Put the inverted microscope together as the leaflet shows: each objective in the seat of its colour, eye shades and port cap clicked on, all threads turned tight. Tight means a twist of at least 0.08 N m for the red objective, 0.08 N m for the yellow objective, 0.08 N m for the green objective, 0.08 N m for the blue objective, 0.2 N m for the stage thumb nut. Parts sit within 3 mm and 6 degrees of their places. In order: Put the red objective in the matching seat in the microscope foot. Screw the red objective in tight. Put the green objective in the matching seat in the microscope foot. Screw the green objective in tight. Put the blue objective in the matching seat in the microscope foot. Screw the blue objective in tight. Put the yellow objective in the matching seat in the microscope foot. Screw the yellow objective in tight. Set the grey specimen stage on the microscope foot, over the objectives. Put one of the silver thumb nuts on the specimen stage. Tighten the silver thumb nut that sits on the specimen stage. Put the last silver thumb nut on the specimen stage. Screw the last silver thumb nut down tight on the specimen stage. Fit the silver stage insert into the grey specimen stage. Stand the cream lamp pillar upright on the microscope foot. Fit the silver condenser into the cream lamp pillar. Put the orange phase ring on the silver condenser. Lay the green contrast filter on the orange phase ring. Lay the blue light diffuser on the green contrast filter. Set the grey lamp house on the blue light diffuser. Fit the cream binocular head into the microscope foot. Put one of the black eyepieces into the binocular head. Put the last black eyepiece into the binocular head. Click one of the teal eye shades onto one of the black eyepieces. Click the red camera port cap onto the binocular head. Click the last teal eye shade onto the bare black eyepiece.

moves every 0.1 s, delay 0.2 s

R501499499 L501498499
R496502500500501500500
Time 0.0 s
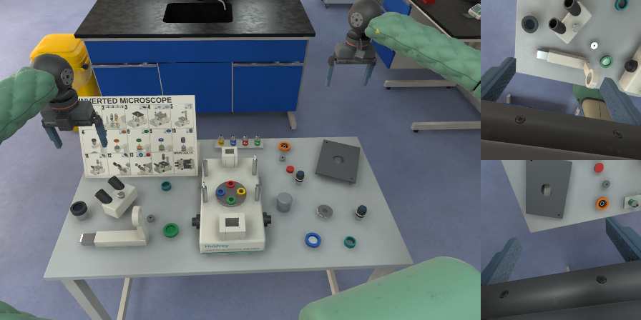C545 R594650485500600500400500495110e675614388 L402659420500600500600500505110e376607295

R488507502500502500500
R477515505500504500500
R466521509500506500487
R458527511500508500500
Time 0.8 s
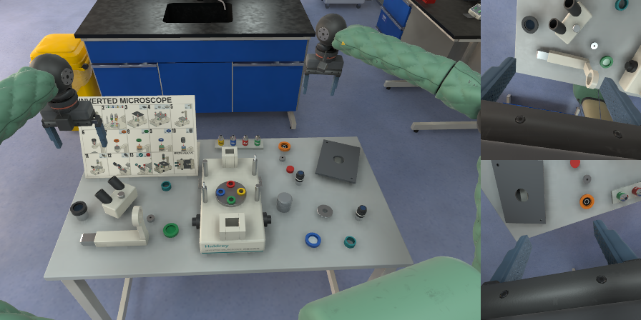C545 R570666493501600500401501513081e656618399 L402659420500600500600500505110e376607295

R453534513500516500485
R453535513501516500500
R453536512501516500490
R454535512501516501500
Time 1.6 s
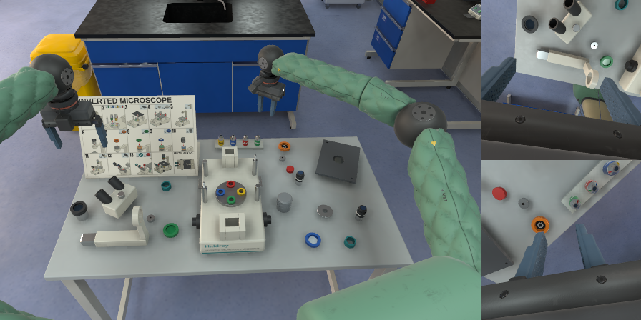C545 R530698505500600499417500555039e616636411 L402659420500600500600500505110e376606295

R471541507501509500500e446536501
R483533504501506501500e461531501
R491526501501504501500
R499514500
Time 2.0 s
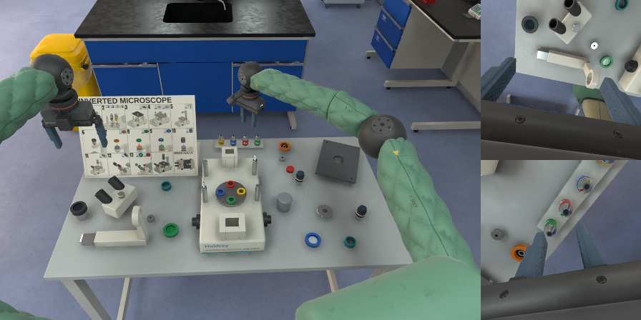C545 R516716510500600500425500567039e600646413 L402659420500600500600500505110e376606295

hold
R501499499500500500500
hold
hold
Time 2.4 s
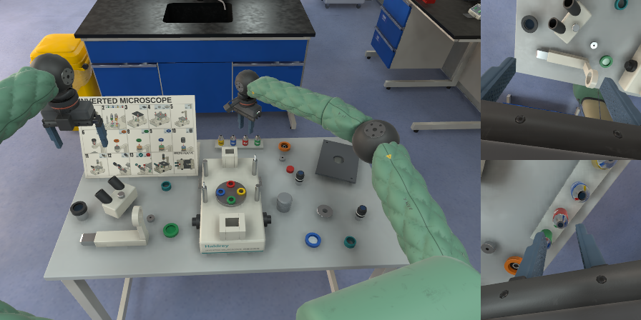C545 R516719510500600500426500567039e599649413 L402659420500600500600500505110e376606295

R502500499
R503508498
R503516498
R502523498
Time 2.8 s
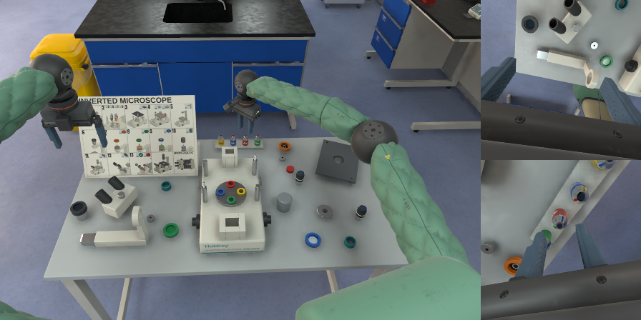C545 R516720510500600500426500567039e599649413 L402659420500600500600500505110e376606295

R501525498
R501524498
R502519499
R502511499
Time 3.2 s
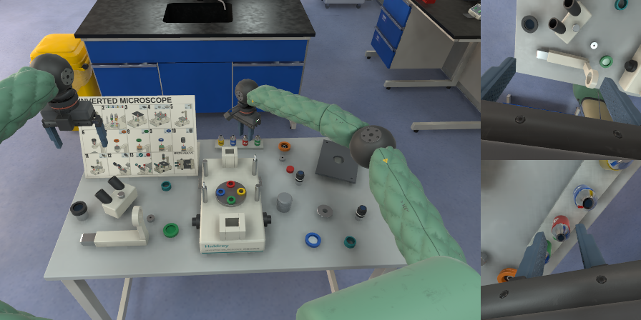C545 R516731510500600500426500567039e599655414 L402659420500600500600500505110e376606295

hold
hold
R501497498500500500474
hold
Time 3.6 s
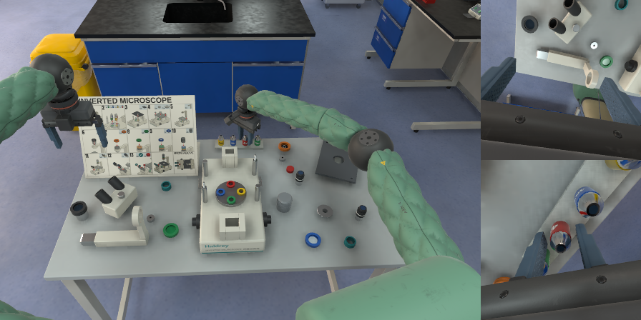C545 R516734510500600500426500567039e599657414 L402659420500600500600500505110e376606295

hold
hold
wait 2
R502488499
R502476497500498500500
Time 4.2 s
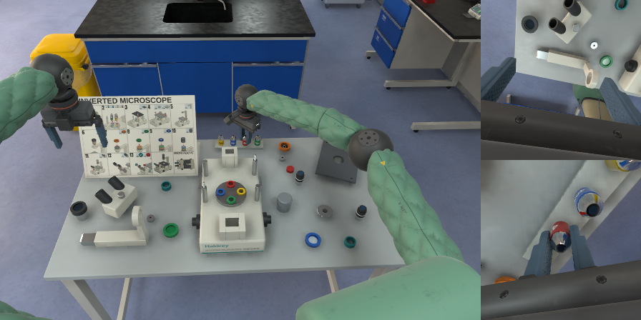C545 R516734510500600500426500567024e599657414 L402659420500600500600500505110e376606295

R500461489501490500500
R498453479500482500500
R496449467500474500500
R494452458499468500500e512473496
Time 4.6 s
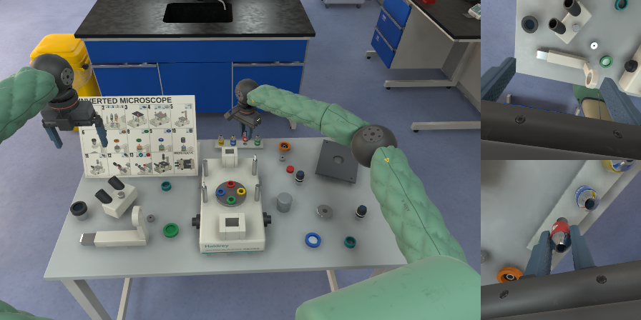C545 R516723507500600501420500560024e604648413 L402659420500600500600500505110e376606295

R492456451499462500500
R492462448499459500500
R492470445499457500500
R491475444499458500500
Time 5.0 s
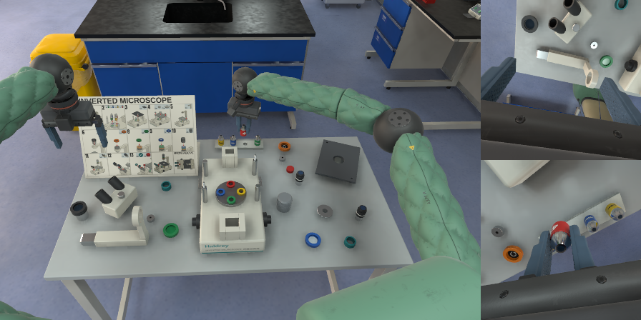C545 R512704490500600501401500515024e615634411 L402659420500600500600500505110e376606295

R490480440499456500500e509493498
R490486438499457500500e506494498
R490495437499460499500
R490505436499462499500
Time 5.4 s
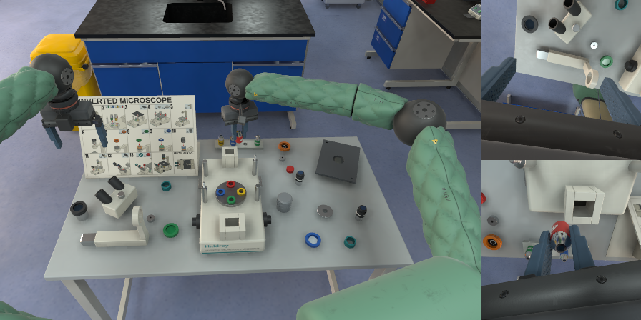C545 R508695467500600501410500456024e622628409 L402659420500600500600500505110e376606295

R492517446499468500500
R494527457499475500500
R497528474499484500500e494517505
R498522487500490500500
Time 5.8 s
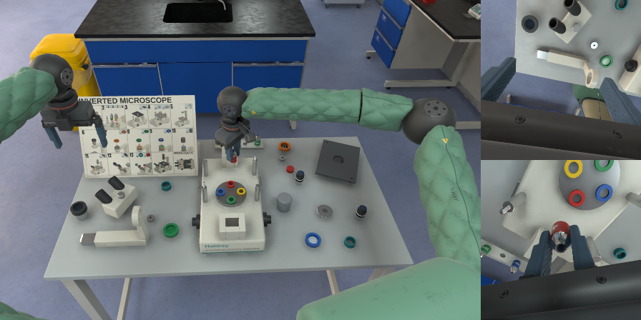C545 R503701441500600501446501416024e625631410 L402659420500600500600500505110e376606295

R500511495
hold
hold
hold
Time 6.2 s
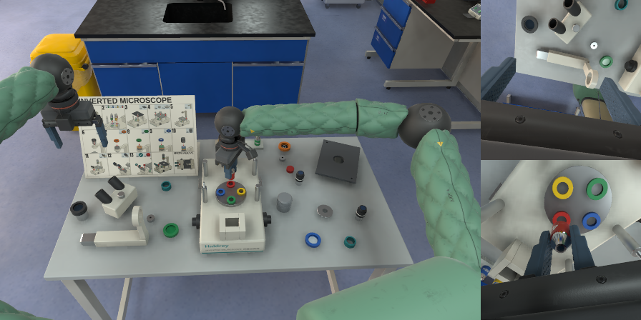C545 R502707438500600500454501411024e625633410 L402659420500600500600500505110e376606295

hold
hold
R502498499
R502497499
hold
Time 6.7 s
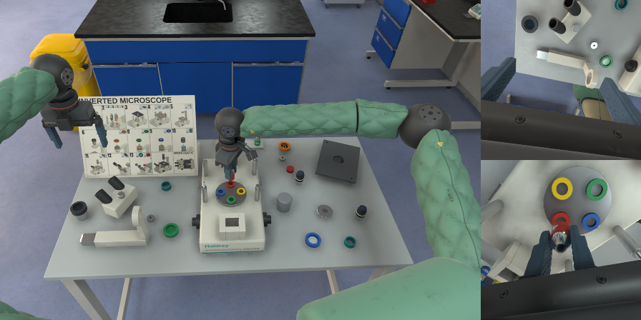C545 R502707438500600500453501412024e625633410 L402659420500600500600500505110e376606295

hold
hold
R501499499
R501501499
R501503499
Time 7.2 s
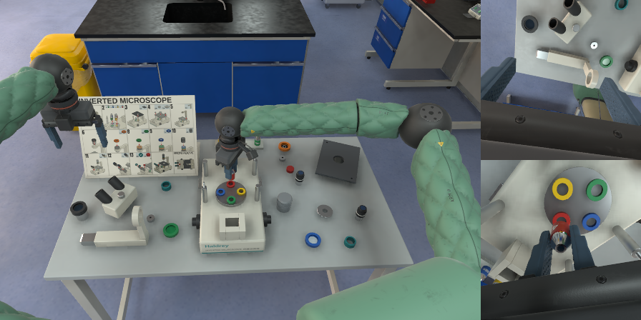C545 R502707438500600500453501412024e625633410 L402659420500600500600500505110e376606295

R501504499
R501503499
R501503499
R500503499500500501500
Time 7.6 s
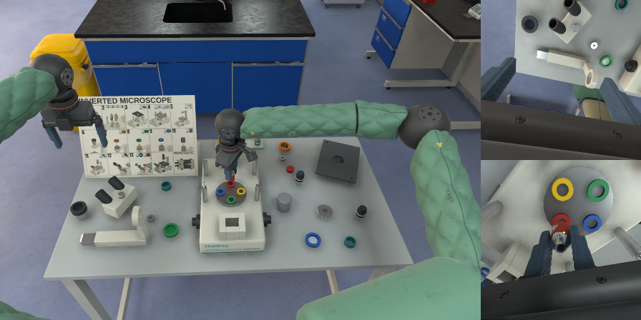C545 R502709438500600500453501412024e625635411 L402659420500600500600500505110e376606295

R500503499
R501503499
R501504499
R501504499
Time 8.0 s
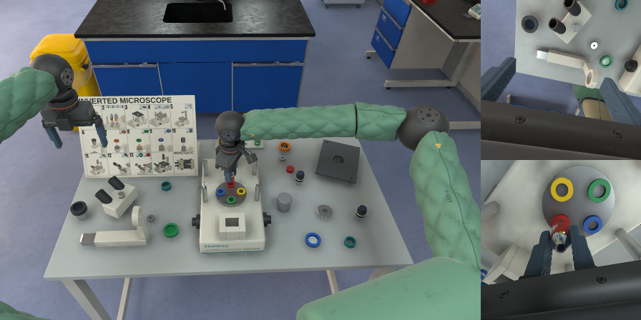C545 R502711438500600500453500412024e625636411 L402659420500600500600500505110e376606295

R501503499
R501503499
R501503499
R501502499
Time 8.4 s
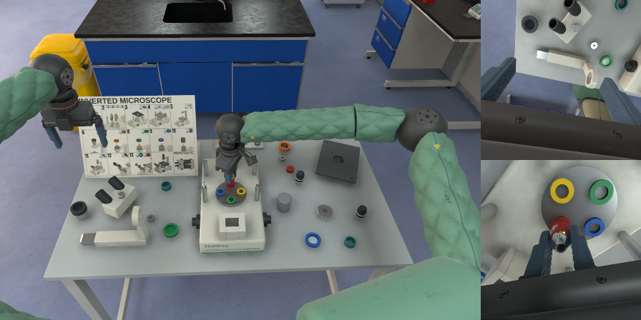C545 R502713438500600500453500412024e625637411 L402659420500600500600500505110e376606295

hold
hold
R501500499500513500500
R501500499500527500500
R501500499500541500500e491494499
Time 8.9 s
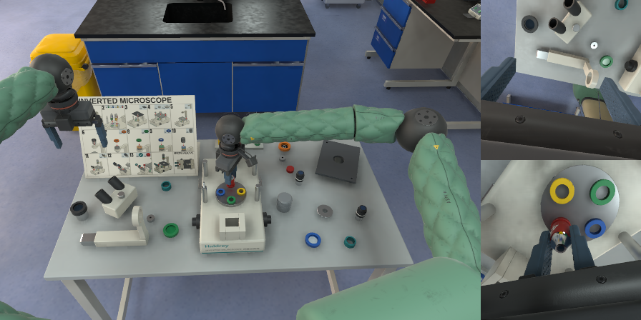C545 R502714438500600500452500412024e624637411 L402659420500600500600500505110e376606295

R501500499500550500500
R501500499500555500500
R501500499500557500500e491490497
R501500499500556500500
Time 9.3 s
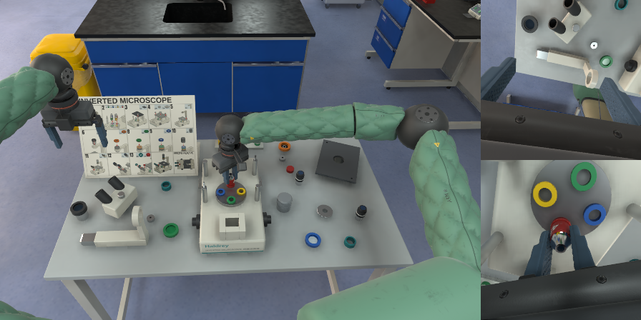C545 R502714438500600500410500456024e623633410 L402659420500600500600500505110e376606295

R501500499500556500500
R501500499500557500500e489490497
R501500499500556500500
R501500499500556500500e487486495
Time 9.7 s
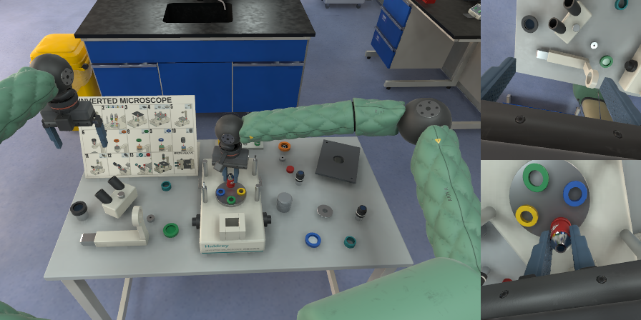C545 R502714438500600500406500535024e621626409 L402659420500600500600500505110e376606295

R501500499500557500500
R501500499500555500500
R501500499501555500500e485486494
R501500499501556500500
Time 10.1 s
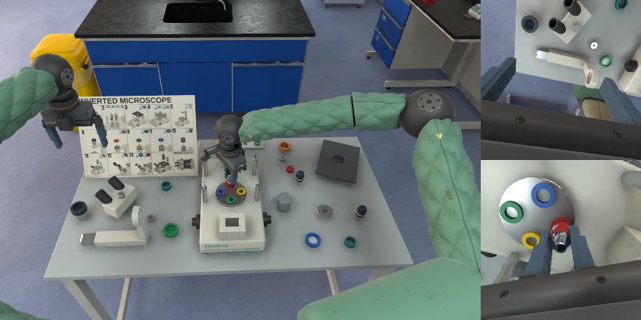C545 R502714438500600500462500592024e618619406 L402659420500600500600500505110e376606295

R501500499500556500500e482483492
R501500499500556500500
R501500499501556500500
R501500499500556500500
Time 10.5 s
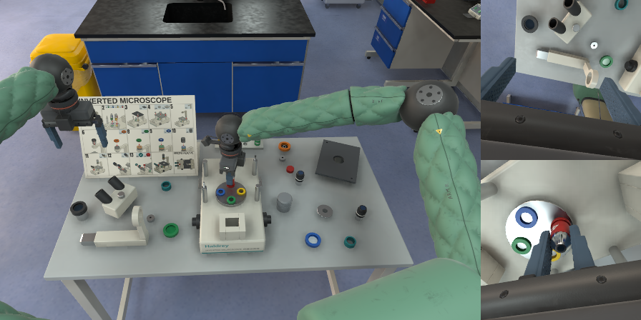C545 R502714438500600500540500592024e614609402 L402659420500600500600500505110e376606295

R501500499500555500500e477483489
R501500499500556500500
R501500499500557499500
R501500499500556499500
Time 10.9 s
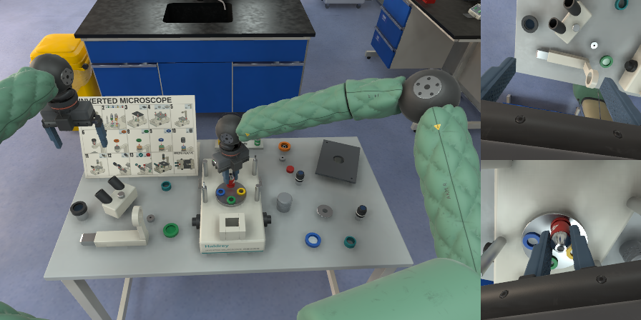C545 R502714438499600500594501535024e607599396 L402659420500600500600500505110e376606295

R501499499500556500500e470483484
R501499499500555500500
R502499499500556499500
R502499499500555499500
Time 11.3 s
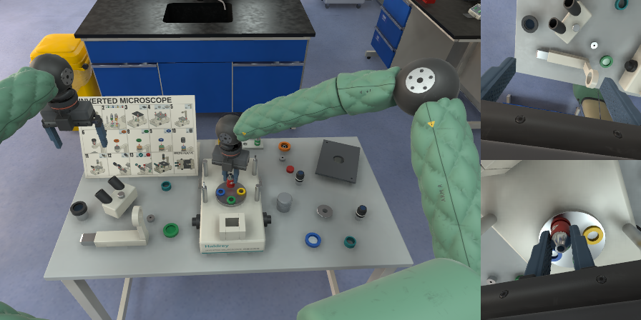C545 R502714438499600500589501455024e597589388 L402659420500600500600500505110e376606296

R502499499500556499500
R502499499500556499500
R502499499500553499500
R502499499500545499500e475500491
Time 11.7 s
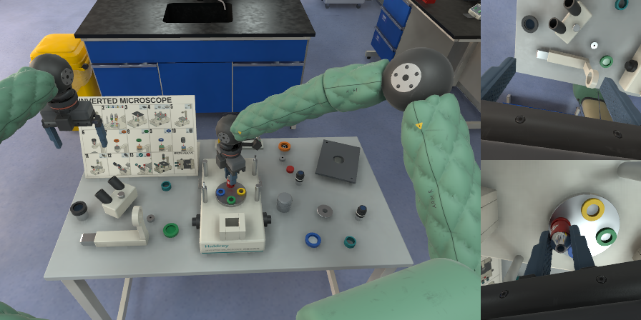C545 R502714438499600500530500404024e585581379 L402659420500600500600500505110e376606296

R502499499500532499510e486505500
R502499499500518499500
hold
hold
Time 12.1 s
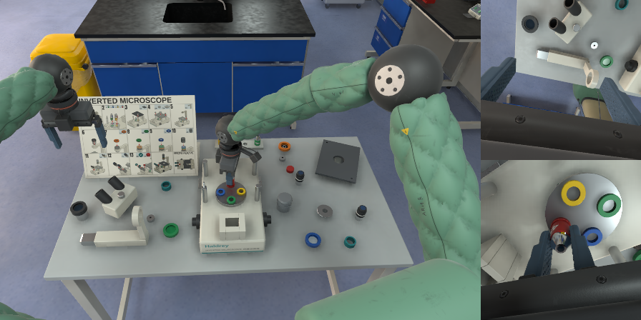C545 R502714438499600500473500404024e580579375 L402659420500600500600500505110e376606296

R501498499500497500500
R501498499500487500500
R501498499500473500500e515517521
R501498499500458500500e532528535
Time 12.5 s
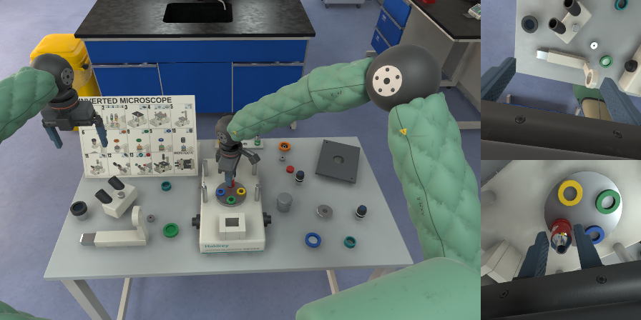C545 R502714438500600500473500404034e580579376 L402659420500600500600500505110e376606296

R502499499500449500500e545541546
R502499500500444500500
R501499500500444500500
R500498498500444500500
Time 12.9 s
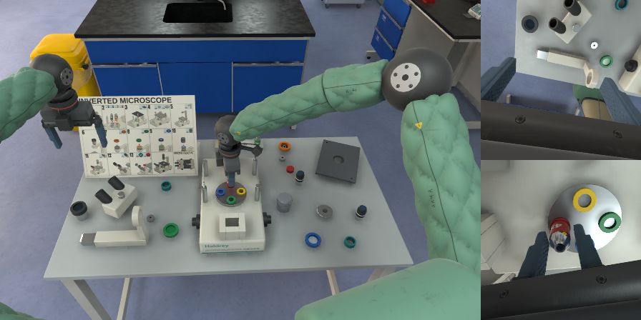C545 R502714438500600500545500411034e598590389 L402659420500600500600500505110e376606296

R500498497500444500500
R501498499500444500500
R501499500500443500500
R501499499499443501500
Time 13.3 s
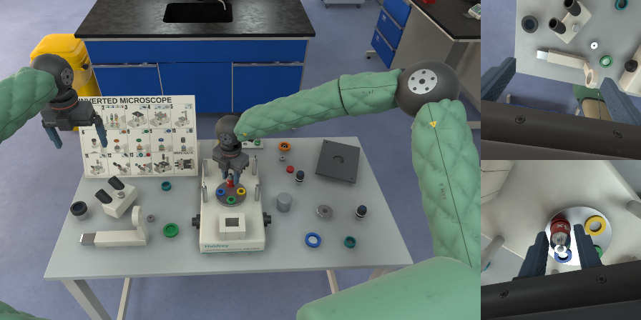C545 R502714438500600500592500461034e608600397 L402659420500600500600500505110e376606295

R501499499499443501500
R501499499500444500500e506529514
R501499499501442500500
R500498498500444500500
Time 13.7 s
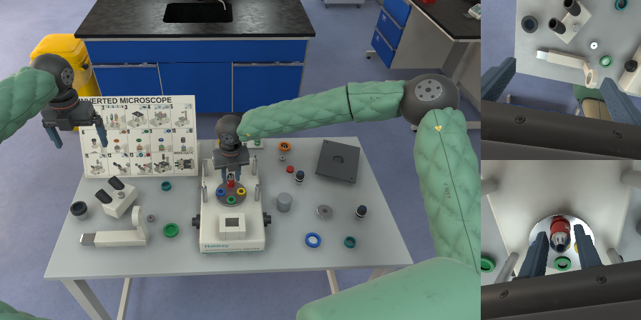C545 R502714438500600500591500542034e615611403 L402659420500600500600500505110e376606295

R501498499500443500500e504528512
R501499499500444500500
R501499499500443500500e501524509
R501499499500443500500
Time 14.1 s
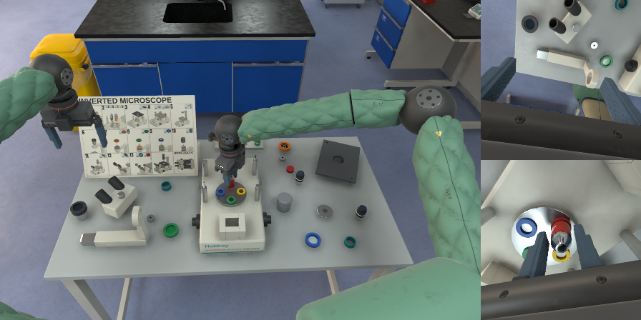C545 R502714438500600500531500595034e619620406 L402659420500600500600500505110e376606295

R501499499500443500500
R501499499500444500500e500522507
R501499499500444500500
R501498498500443500500
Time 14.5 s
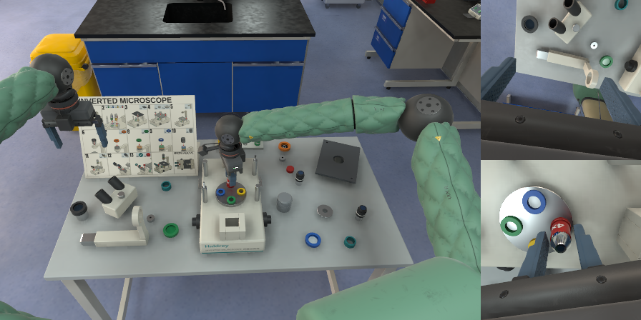C545 R502714438500600500452500588034e622628409 L402659420500600500600500505110e376606295

R501499498499444500500e498521506
R501498499500444500500
R501499500500443500500
R501499499500442500500e496520505
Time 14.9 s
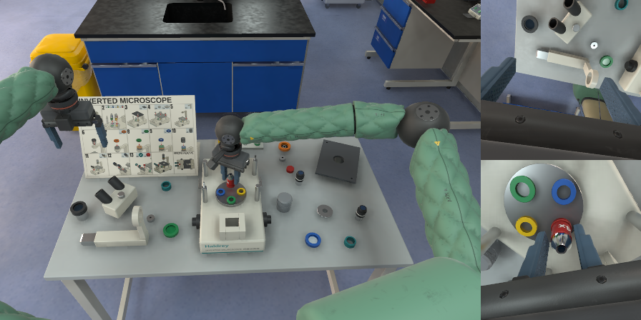C545 R502714438500600500401500515034e624634411 L402659420500600500600500505110e376606295

R501499499500443500500
R501498499500443500500
R501498499500446500500e495514503
R501499499500454500500
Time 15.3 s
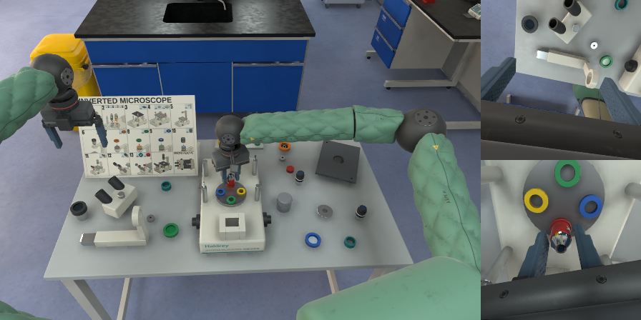C545 R502714438500600500422500437034e625641412 L402659420500600500600500505110e376606295

R501498499500466500483
R501498499500482500500
hold
hold
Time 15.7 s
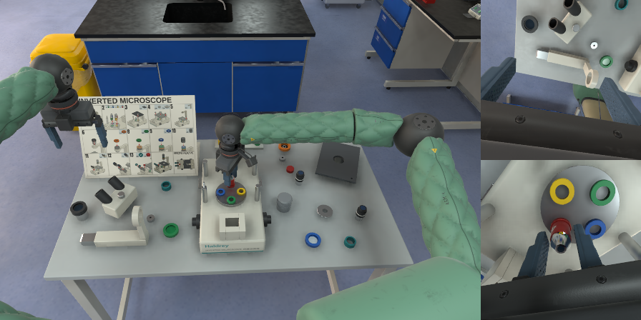C545 R502714438500600500461500408034e625643413 L402659420500600500600500505110e376606295

hold
hold
hold
R501499499500500500504
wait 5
R501499499500513500500
R501499499500527500500
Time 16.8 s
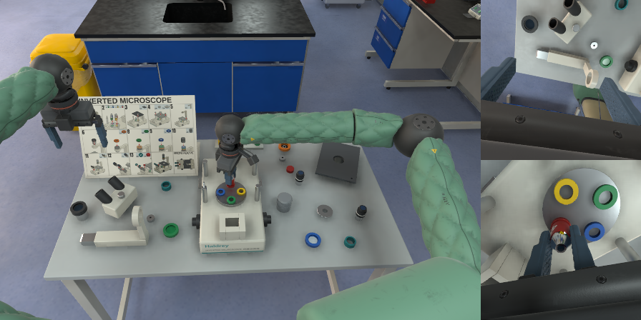C545 R502714438500600500463500407024e625643413 L402659420500600500600500505110e376606295

R501499499500541500500e492494499
R501499499500551500500
R501499499500554500500
R501499499500556500500
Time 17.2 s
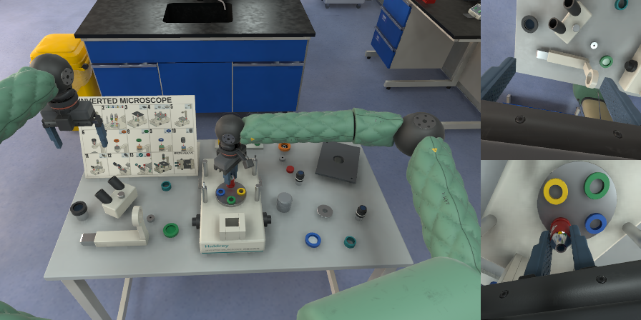C545 R502714438500600500427500432024e625639412 L402659420500600500600500505110e376606295

R501499499500555500500e491491498
R501499499500556500500
R501499499500557500500
R501499499500557500500
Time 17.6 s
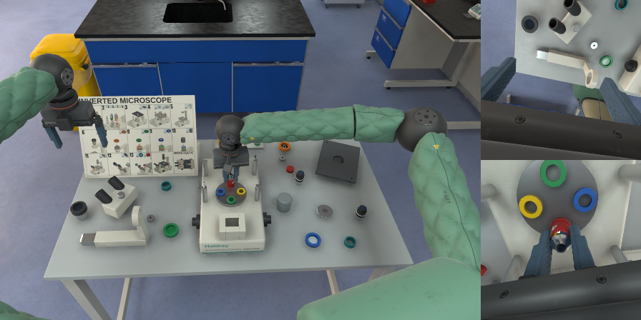C545 R502714438500600500400500505024e624634411 L402659420500600500600500505110e376606295

R501499499500555500500e490488497
R501499499500556500500
R501499499500557500500
R501499499500556500500
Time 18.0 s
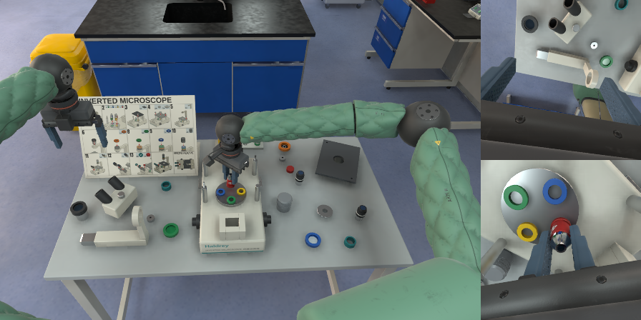C545 R502714438499600500436500577024e622628409 L402659420500600500600500505110e376606295

R501499499500555499500e486488496
R501499499500555499500
R501499499500556500500e485485494
R501499499500557500500
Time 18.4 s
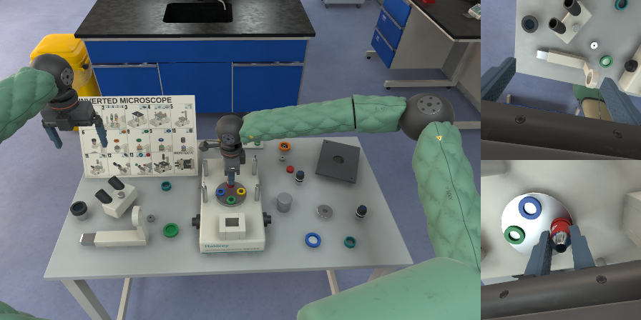C545 R502714438500600500510500599024e619621407 L402659420500600500600500505110e376606295

R501499499500557500500
R501499499500556500500e483484493
R501499499500556500500
R501499499500555499500
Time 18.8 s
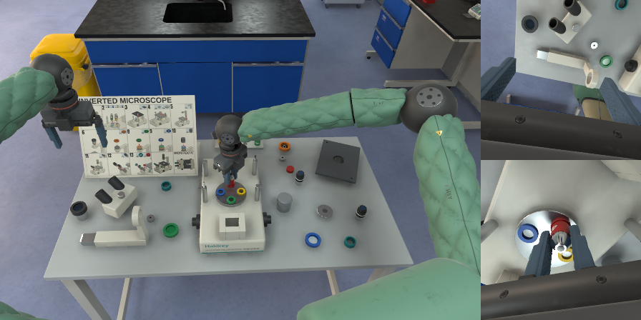C545 R502714438499600500580501560024e615612403 L402659420500600500600500505110e376606295

R501499499500556499500
R501499499500556500500
R501499499501556500500e475481487
R501499499500555499500
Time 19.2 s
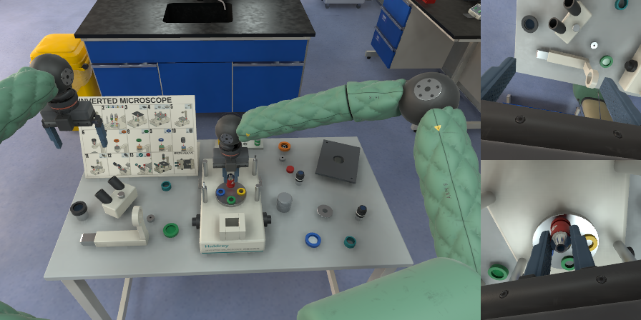C545 R502714438500600500599500484024e610603398 L402659420500600500600500505110e376606295

R501499499500555499500
R501499499500556500500
R502499499500555500500
R502499499500554499500
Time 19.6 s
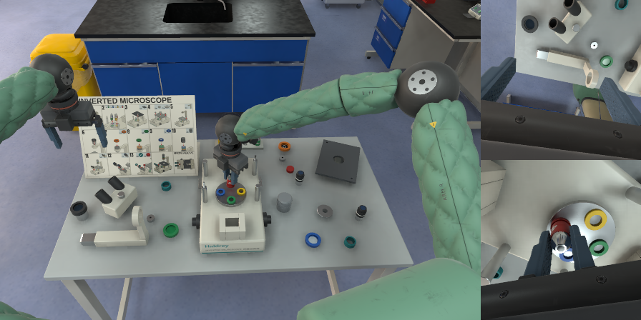C545 R502714438499600500557500418024e601593391 L402659420500600500600500505110e376606295

R502499499500545499500
R501498499500532499510
R502498499500517500509
R502498499500506500500
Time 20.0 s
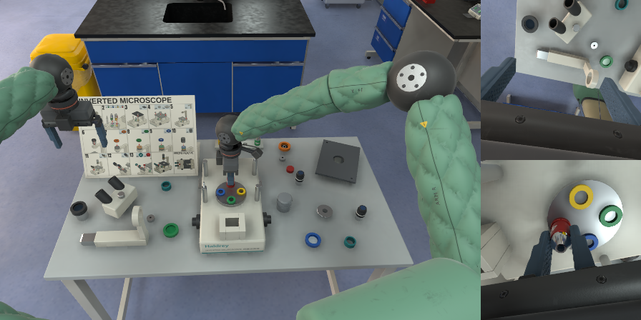C545 R502714438500600500486500401024e592586384 L402659420500600500600500505110e376606296

hold
R501498499500498499500
R500499499501487500500
R500499499501473500500
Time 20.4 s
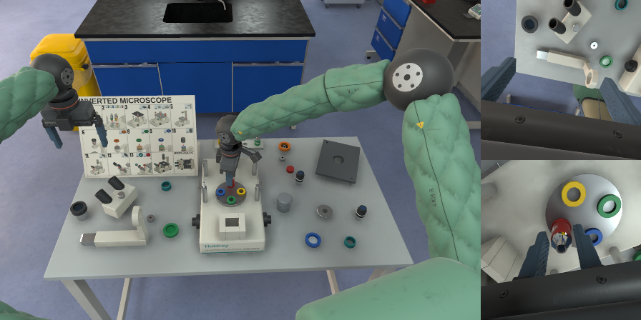C545 R502714438500600500481500402033e591585384 L402659420500600500600500505110e376606295

R502499499500459500500
R502498499500449500500
R501499499500446500500
R501498499500446500500
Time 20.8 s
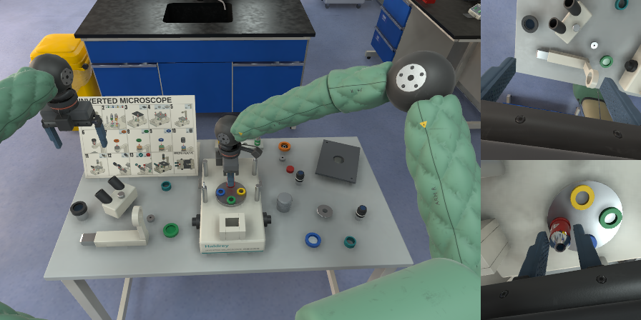C545 R502714438500600500525500403033e599591390 L402659420500600500600500505110e376606295

R501498499500446500500
R501499499500444500500e513531520
R501499499500444500500
R501499499500444500500
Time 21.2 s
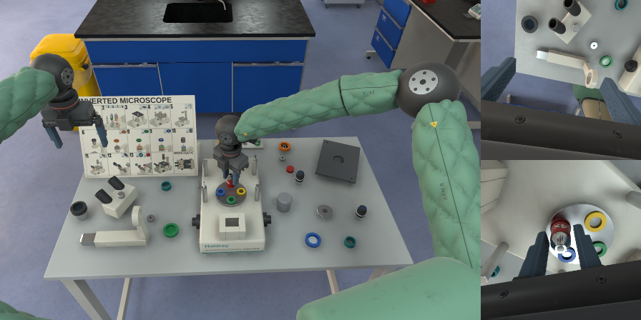C545 R502714438500600500586500450033e608601397 L402659420500600500600500505110e376606295

R501499499500444500500
R501499499500444500500e507530515
R501498499500445500500
R501498499500444500500e504527512
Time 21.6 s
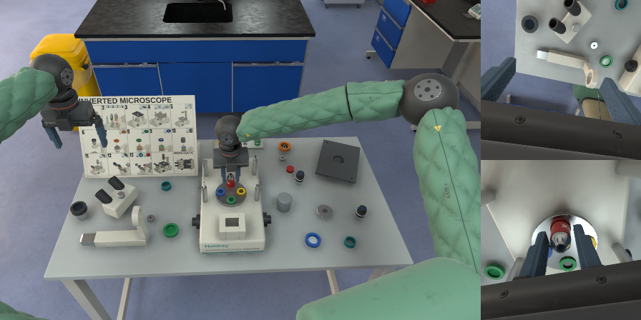C545 R502714438500600500596500529033e614611403 L402659420500600500600500505110e376606295

R501499499500444500500
R501499499500444500500
R501499498499445500500e502525509
R501499499499444500500
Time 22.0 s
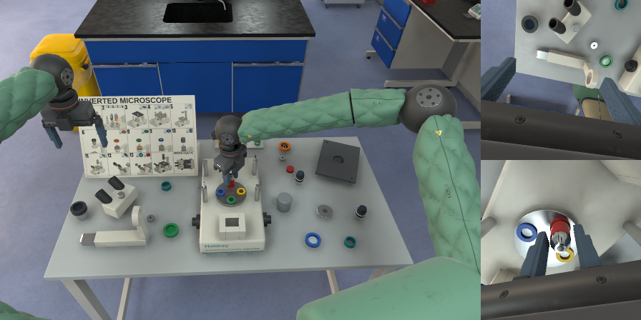C545 R502714438500600500546500589033e619620406 L402659420500600500600500505110e376606295

R501499499500444500500
R501498499500444501500e499523508
R501498499500445501500
R501498499500444500500
